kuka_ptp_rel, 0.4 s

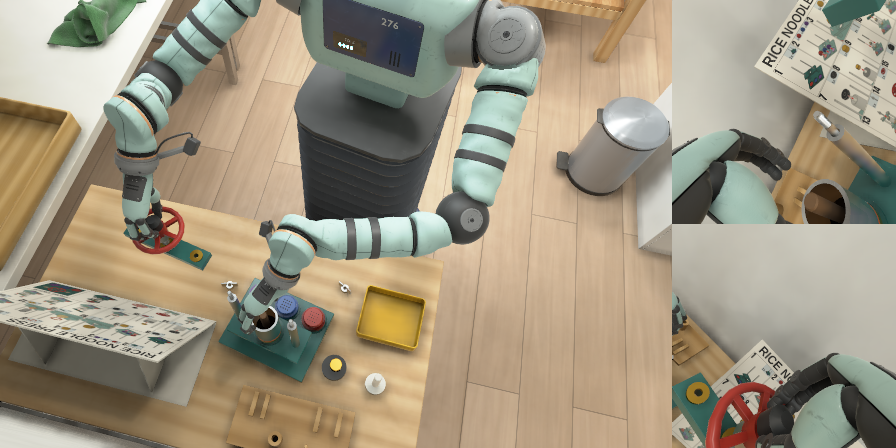R joints 45 35 -13 106 80 -123 68, 530 -211 375, 0 0 -100, 99 16 0, 20, tips 11 20 104, 20 52 106, 5 53 105. L joints 59 20 -56 79 54 -82 72, 553 -9 218, 0 0 -100, -96 27 0, 58, tips 13 -4 104, 20 -74 105, 5 -74 105. Torso joints 356. Base. Camera 768 226 1164, -42 -17 -89, -41 91 1

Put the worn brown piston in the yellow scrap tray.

R: PTP_REL {A1 -0.06, A2 0.03, A3 0.08, A4 -0.02, A5 0.00, A6 0.08, A7 -0.12}
R: GRIP(5.1)
R: SET_thumb({thumb_x 1.7, thumb_y 0.0, thumb_z -0.1})
L: PTP_REL {A1 0.13, A2 -0.59, A3 -0.16, A4 -0.71, A5 -0.33, A6 0.26, A7 -0.01}
L: GRIP(57.3)
